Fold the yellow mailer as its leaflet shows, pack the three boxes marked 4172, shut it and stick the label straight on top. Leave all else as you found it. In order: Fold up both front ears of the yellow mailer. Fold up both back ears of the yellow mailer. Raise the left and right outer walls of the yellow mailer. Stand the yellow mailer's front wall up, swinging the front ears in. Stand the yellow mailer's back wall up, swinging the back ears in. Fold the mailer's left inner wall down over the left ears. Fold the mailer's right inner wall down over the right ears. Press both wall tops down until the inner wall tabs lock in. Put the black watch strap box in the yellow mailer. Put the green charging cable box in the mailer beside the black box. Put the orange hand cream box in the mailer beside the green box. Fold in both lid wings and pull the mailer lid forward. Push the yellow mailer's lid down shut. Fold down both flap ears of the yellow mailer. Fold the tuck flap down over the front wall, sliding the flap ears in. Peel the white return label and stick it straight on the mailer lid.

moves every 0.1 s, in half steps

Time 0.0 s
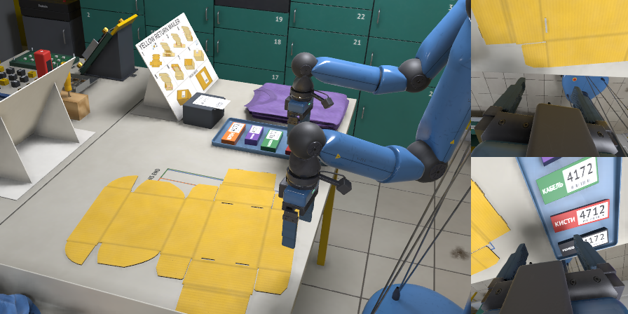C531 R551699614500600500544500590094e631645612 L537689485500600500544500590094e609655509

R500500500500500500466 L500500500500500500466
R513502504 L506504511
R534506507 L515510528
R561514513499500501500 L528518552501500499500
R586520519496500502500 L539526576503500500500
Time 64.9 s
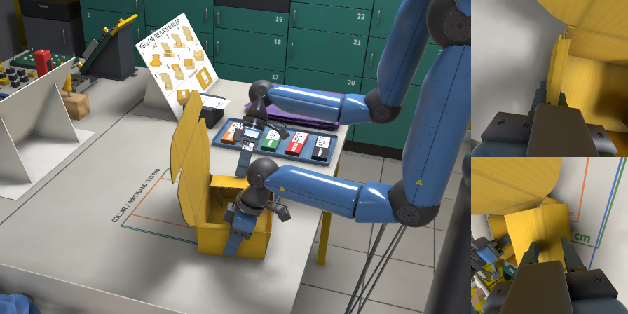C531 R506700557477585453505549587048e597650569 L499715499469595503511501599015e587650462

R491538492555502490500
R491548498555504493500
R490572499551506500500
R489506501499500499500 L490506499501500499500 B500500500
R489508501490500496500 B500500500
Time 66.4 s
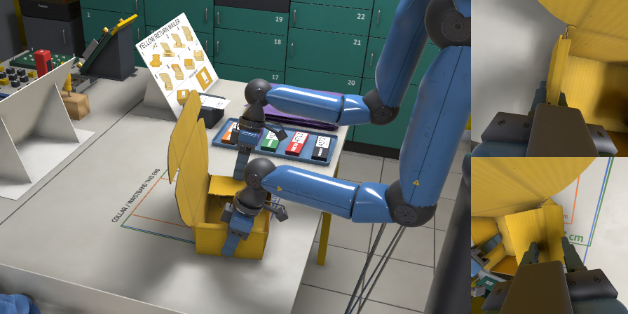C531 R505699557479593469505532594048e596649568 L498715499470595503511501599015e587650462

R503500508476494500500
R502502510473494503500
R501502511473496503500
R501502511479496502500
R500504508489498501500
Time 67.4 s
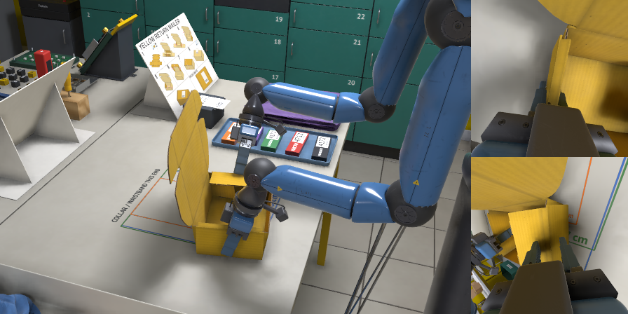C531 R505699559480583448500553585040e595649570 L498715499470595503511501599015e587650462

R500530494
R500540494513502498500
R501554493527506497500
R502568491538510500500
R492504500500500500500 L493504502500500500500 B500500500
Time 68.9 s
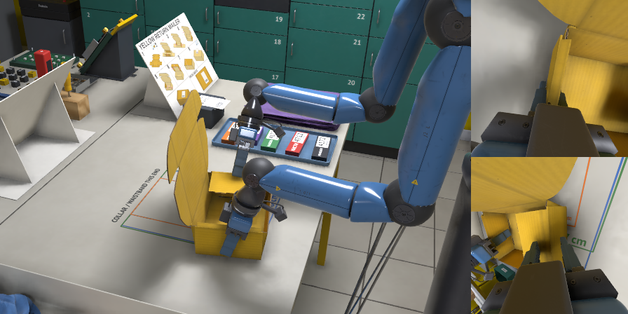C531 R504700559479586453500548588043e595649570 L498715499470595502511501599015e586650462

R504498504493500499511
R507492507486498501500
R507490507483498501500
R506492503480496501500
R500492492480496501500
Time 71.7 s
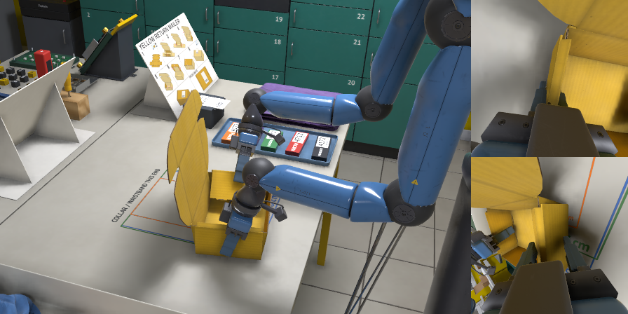C531 R505705558479579442499559581054e593649571 L498715499470595503512501599015e586650462

R500514497535506497500
R500516497540508498500
R501522499543508501500
R501526499544508505500
R503530500541510508500
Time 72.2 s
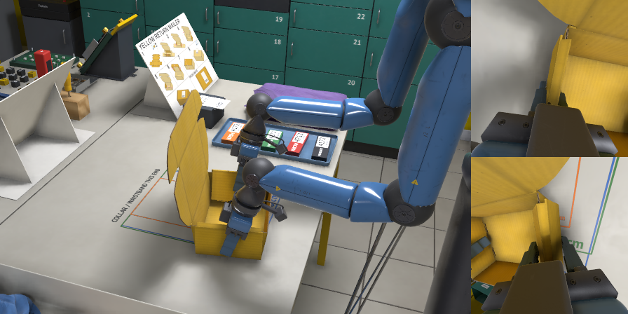C531 R505710557476594476505526596047e599650567 L498715499470595503512501599015e586650462

R504532501540510509500
R503528503533508508500
R501522501524506509500
R500512503514504505500
hold
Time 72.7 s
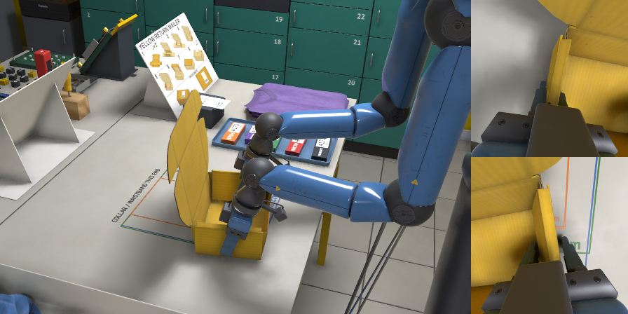C531 R506716557469595503511500599047e603650566 L498715499470596503512501599015e586650463

hold
R502506507500500500463
R505506513
R503506511
R503504508
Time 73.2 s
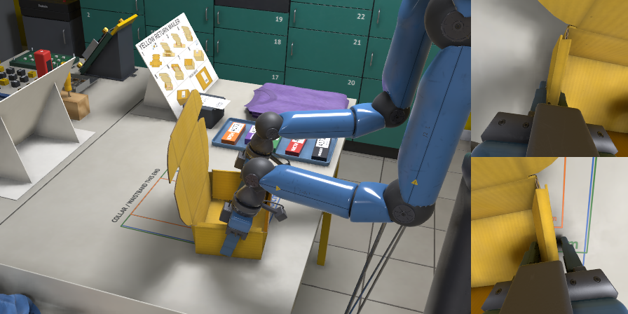C531 R506716559469595504511500599038e603650566 L498715500470596503512501599015e586650463

hold
R500502503
R499500499
hold
R500498497
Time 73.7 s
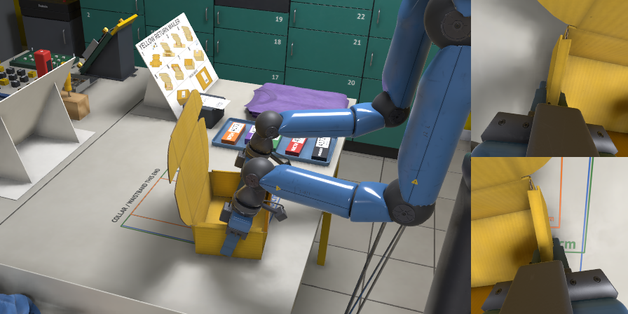C531 R506716560470595503512500599017e603650566 L498715500471596502512501599015e586650463

R500500497
R500508497
R500516497
R500526497
R500534497
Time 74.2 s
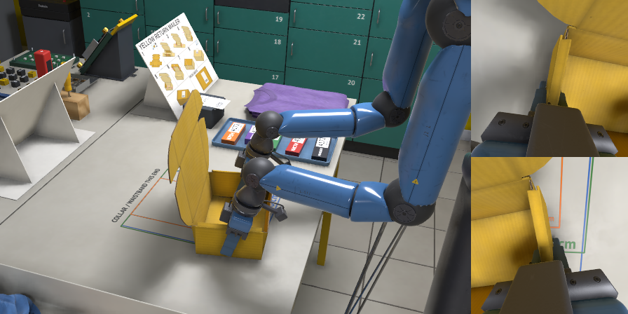C531 R506716560469595503511500599016e603650566 L498715499471596502511501599015e586650463

R500536497
hold
R501528499
R501520499
R500518497
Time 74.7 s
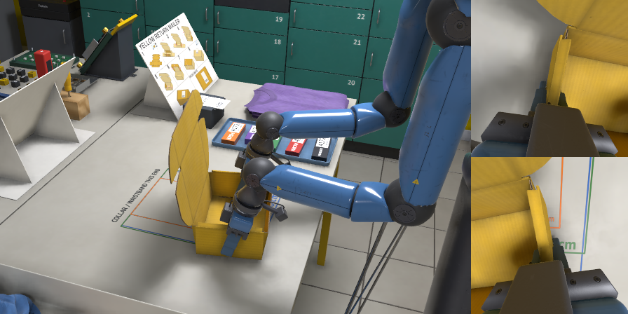C531 R506716560469595504511500599016e603650566 L498715499471596502511501599015e586650463

hold
hold
R500524497499500499511 L504520498501500501511
R500530497 L510534498503500503500
R500534497 L511540497
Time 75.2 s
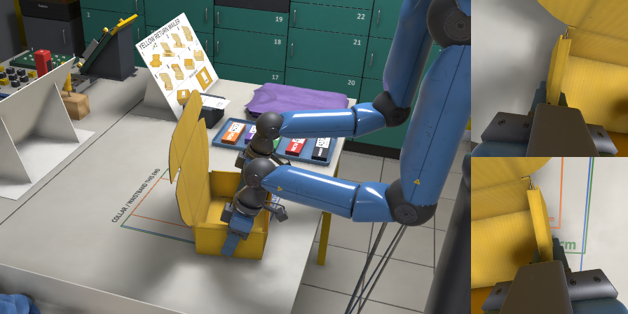C531 R506716560469595504511500599016e602650566 L498715499469595503511501599016e586650462

R500536497 L511542497
R500534500 L507536495
hold
R497530503
hold
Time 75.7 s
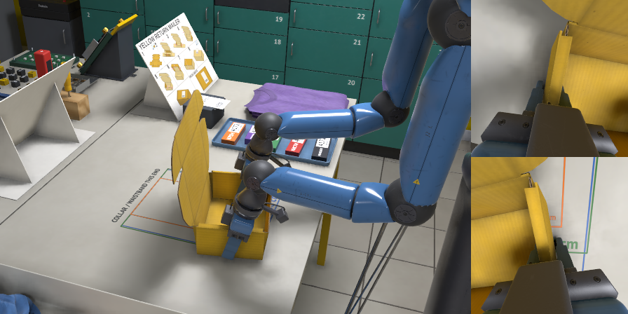C531 R506717559471596502511501599027e601650566 L499717500472596504511499599026e586650463

hold
hold
hold
hold
hold
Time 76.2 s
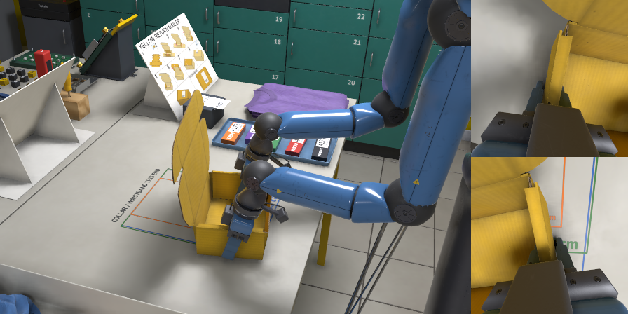C531 R506717559471596502511501599027e601650566 L499717500472596504511499599026e585650463

hold
hold
hold
hold
hold
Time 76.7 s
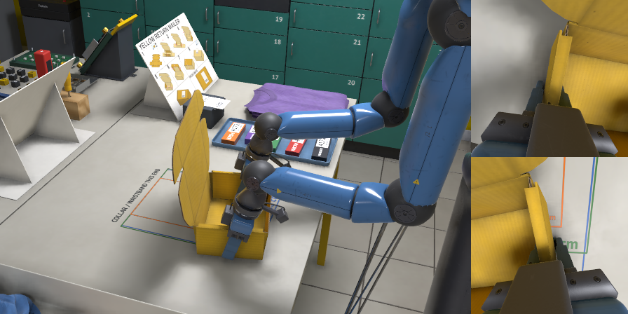C531 R506717559471596502511501599027e601650566 L499717500472596504511499599026e586650463

hold
hold
hold
hold
hold
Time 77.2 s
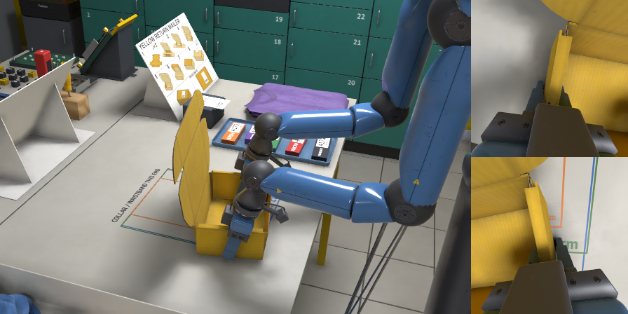C531 R506717559471596502511501599027e601650566 L499717500472596504511499599026e586650463

hold
hold
R497522503502500504482 L504524496499498507483
R496516504 L505518494
R496514504 L505514494
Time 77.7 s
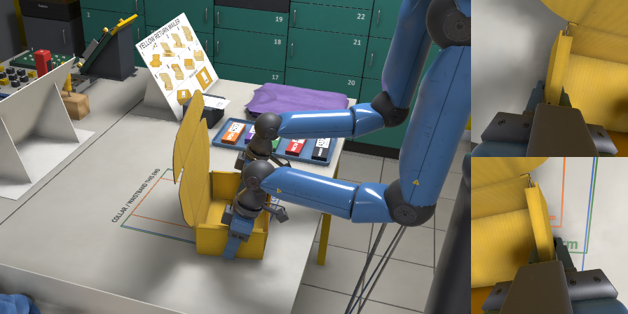C531 R506717559471596502511501599027e602650566 L499717500472596504511500599027e586650462

R496510504 L504514496
L506514497
hold
hold
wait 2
R496512499500500506504 L504516501502500504504
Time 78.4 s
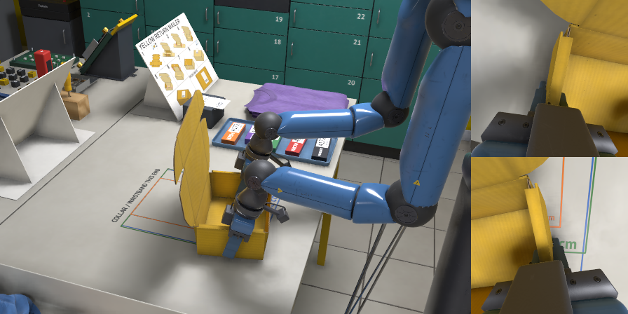C531 R506717559471596503510500599016e602650566 L499717499471596503510500599016e587650462

R496516499 L504520501
R496520499 L504524501
R497526500 L504530501
R497530500 L504534501
R497532500
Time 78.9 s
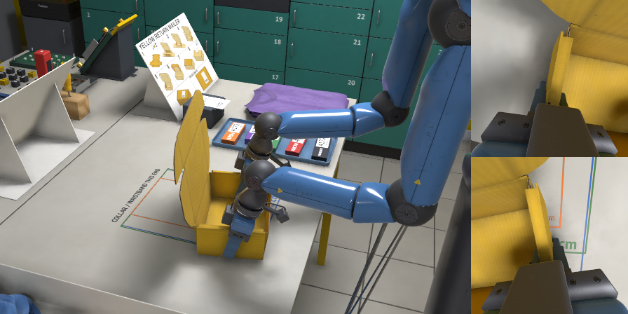C531 R506717559471596503510500599016e601650566 L499717499471596503510500600016e586650462

hold
hold
hold
hold
R497532500500500503510 L504536501502502504510
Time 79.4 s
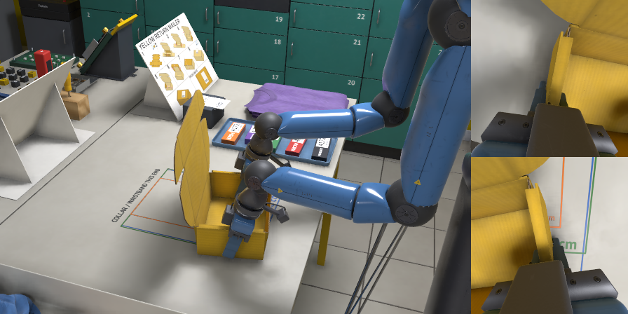C531 R506717559470595503510500599016e601650566 L499717499471596503510500600016e586650462

hold
R497534500
hold
R497534500500500503503
R496530502499500504492 L503532497497500506492
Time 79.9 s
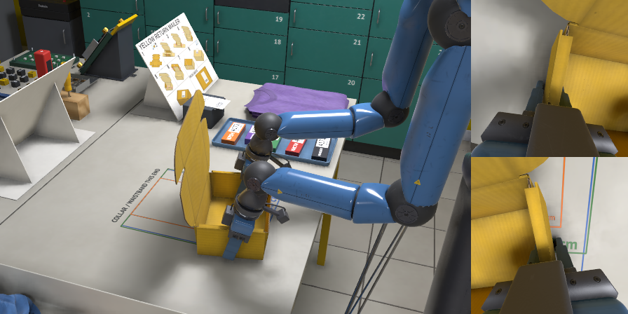C531 R506717559471596503510500599026e601650566 L499717500472596504511499599026e586650462

hold
R497530503502500504500
hold
hold
hold
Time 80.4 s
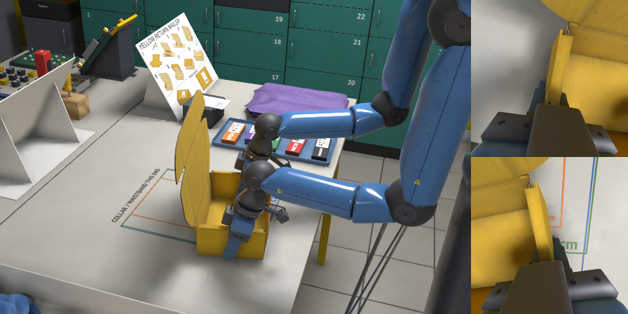C531 R506717559471596502510501599018e601650566 L499717499472596503511500599019e586650463

hold
hold
hold
R497516503502500504513 L503516497500498506513
R497500503 L503502497
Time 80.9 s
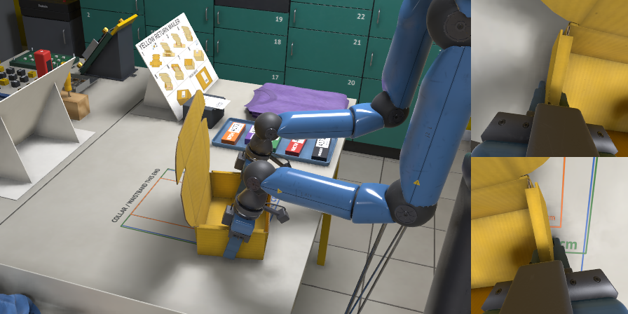C531 R506717559471596503510500600018e602650566 L500717499473596503510500599020e586650462

R496484502 L501486499500500508500
R497472500 L500474500
R501478499 L500478500
L501490499
R500500500 L501500499500500500497
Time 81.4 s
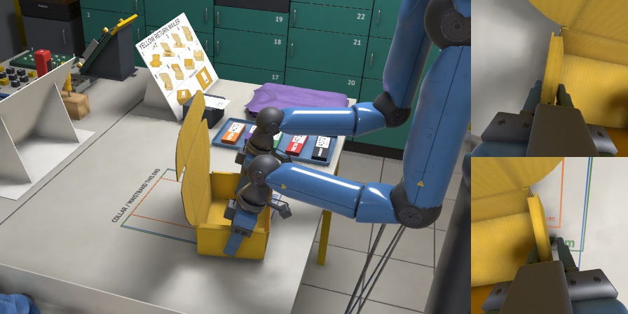C531 R506712559469595503510500599032e603650566 L500713499469595503511500599032e589651461

L499502499500500500496
L497502500500500500509
hold
hold
hold
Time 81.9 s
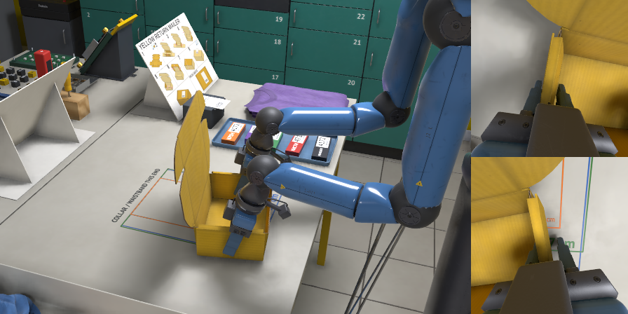C531 R506713559469595503510500599032e603650566 L500713499470595503511500599031e589650461

hold
hold
L504500498
L506500500
hold
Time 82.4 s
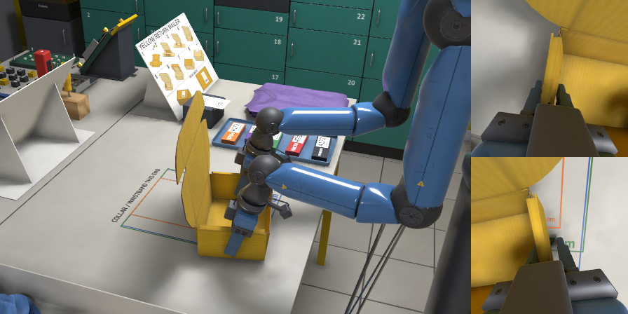C531 R506713559469595503510500599032e604650566 L500713499470595503510500599031e589650461

hold
L500502500500500506481
L500502500502498513500
L496502499501498514500
L492502500501500514500
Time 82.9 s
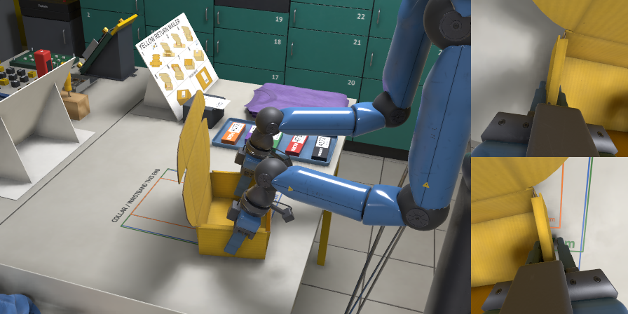C531 R506713559469595503510500599032e603650566 L500713499462592504510500600016e592650459

L493504502
L497506500
L499510501
L500512500
L500520500
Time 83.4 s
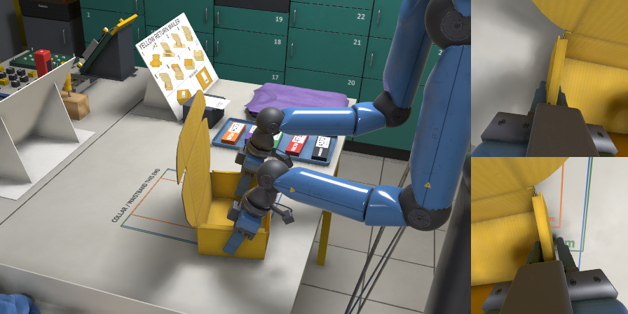C531 R506713559469595503510500599032e603650566 L499713499459591504510500600016e592650459

L500528500
L500534500
L501538499
L500538500
hold
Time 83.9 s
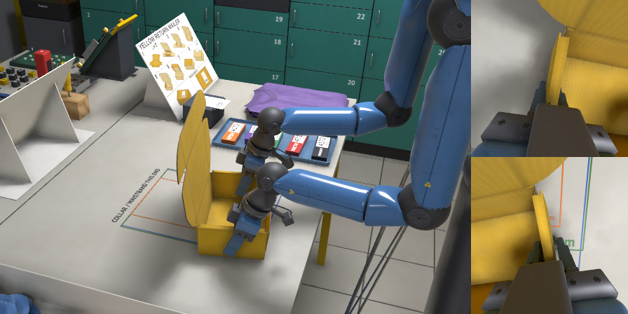C531 R507712559468595503510500599032e603650566 L499715499460592504510500600017e592650460

L499536499
hold
hold
hold
hold
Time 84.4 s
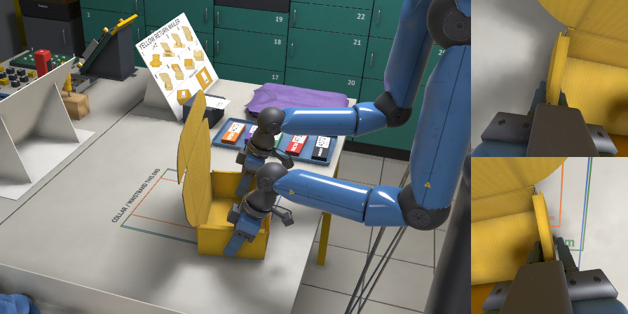C531 R507712559468595503510500599032e603650566 L499715499460592504510500600017e592650460

hold
hold
hold
hold
hold
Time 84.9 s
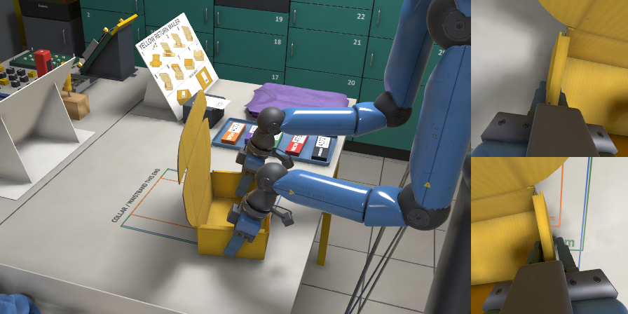C531 R507712559468595503510500599032e603650566 L499715499460592504510500600017e592650460

hold
hold
hold
hold
hold
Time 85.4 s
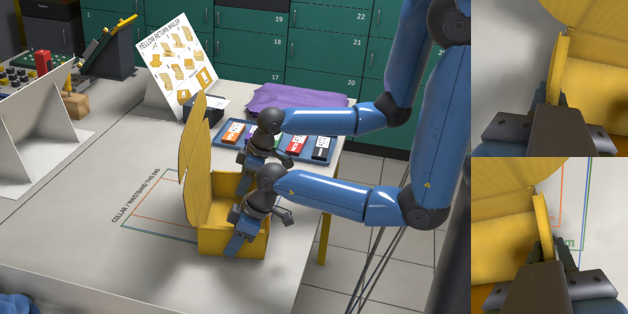C531 R507712559469595503510500599032e603650566 L499715499460592504510500600017e592650460

R493506505506500505500 L498532496494500503512
R489512509515498511500 L498534493489500503500
R488516510517498510500 L498534490486500504500
R488516508516500509500 L498534487486500504500
R492520506510500507500 L497534489487500505500
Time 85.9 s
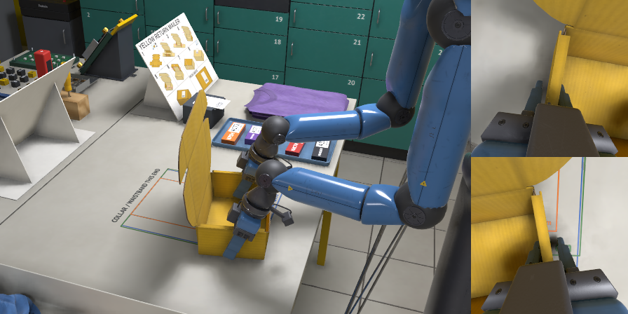C531 R505715561460591514510489599032e605650566 L499716498461592497510508599029e590650460

R494526503 L497532489489500506500
R496532502
R496536502
hold
hold
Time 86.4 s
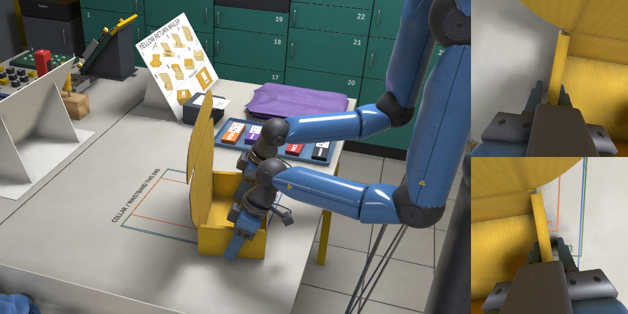C531 R505716561461591514510489599032e604650566 L499716498461592494510511599029e589650461

hold
hold
R493514502497500503500 L497514494503500506503
R494498500492500503500 L499498499509500502500
R501486496486502495500 L506488503512498492500
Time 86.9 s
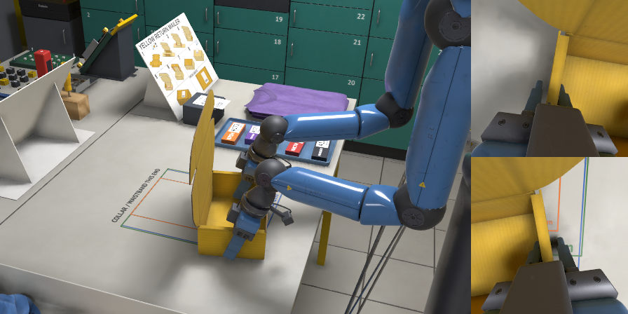C531 R505715561463592510510493599032e605651566 L500715498463593498510506599029e590651460

R511478488482502487500 L515480508513498485500
R512482492487500491500 L514482505509500490500
hold
R503500500
R499500499500500500500
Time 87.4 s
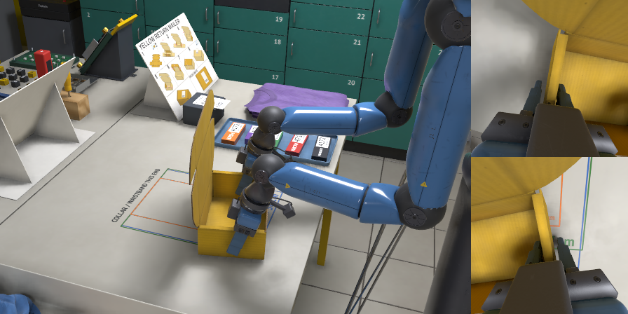C531 R507712559468595503510500600032e604650566 L502712499469595503510500600032e590650460

hold
hold
hold
hold
hold
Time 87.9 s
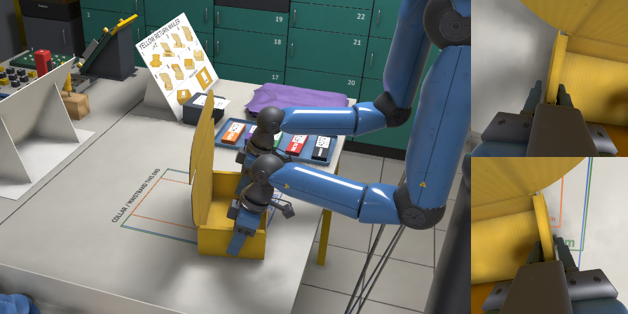C531 R506712559469595503510500600032e604650566 L502712499469595503510500600032e590650460

hold
R501478501500500500525 L499478501501500499523
R500452503 L497452503
R500432503501500499500 L496430502
R502424507501502499500 L496418499501502501500
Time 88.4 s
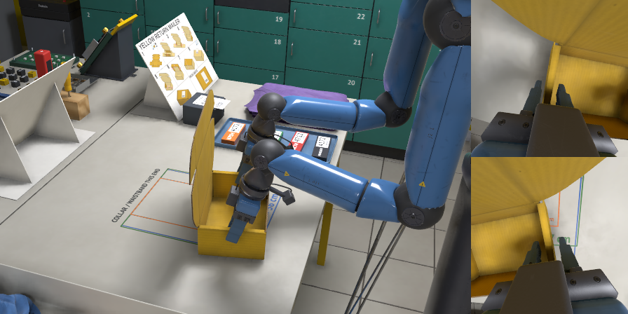C531 R507701560469595503510500600045e604650566 L501701499469595504510499599035e590650460

R514436523499516499500 L498418482505514507500
R530460544497532497500 L501426463508530512500
R550478564497546497500 L505432447511544518500
R563488579497558497500 L507434436512554522500
R568492586496564496500 L508434432514558523500
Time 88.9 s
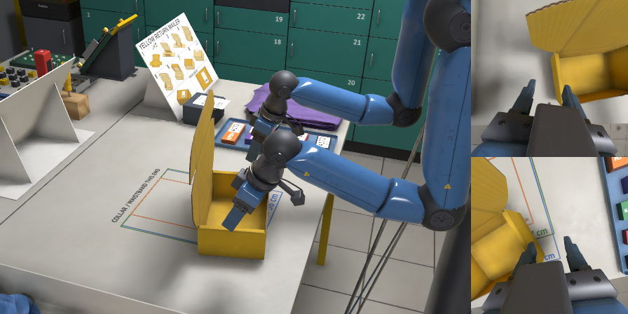C531 R518692576474596511547503588057e611650567 L502681486461588526546494589055e600650459

R568492589496566496500 L508434432515558525500
R568494589496568496500 L507434433514558526500
R566494587496568496500 L507438436513554525500
R568494586497568494500 L505452447509544519500
R571492586497566494500 L505468464506530511500
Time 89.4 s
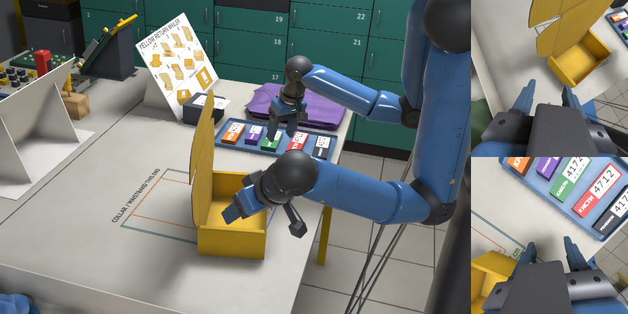C531 R537690599488597519590503543057e618650564 L504665470463575554582499557055e597650463

R569492587497566497500 L503484481503516506500
R569492587497566497500
R571492586497566494500
R566492582497564494500
R551494566497550497500
